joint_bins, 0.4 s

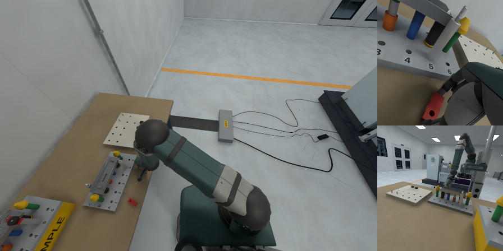R joints -60 63 107 -28 12, 312 474 14, -10 8 -99, 64 77 0, 32, tips 15 13 124, 15 78 125, 7 44 71. Torso joints 775. Base. Head 0 54. Camera 13 173 898, 59 0 -81, 0 -100 0

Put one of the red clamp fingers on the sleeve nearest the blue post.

130 110 136 138 128 46 128 129 128 128 127 128 128 128 126 128 128 128 128 128 128
